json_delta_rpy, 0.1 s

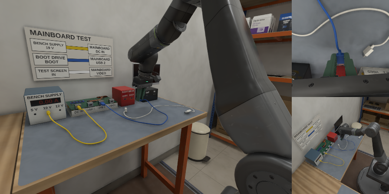R 641 -108 63, 21 5 -98, -22 98 1, 16. Base. Camera 68 310 263, 75 -61 -26, -62 -78 3

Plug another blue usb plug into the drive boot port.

{"arm": {"position": {"x": 6.1, "y": 0.2, "z": -1.8}, "rotation": {"roll": 0.0, "pitch": 0.1, "yaw": -3.2}, "grip": 0.08}}
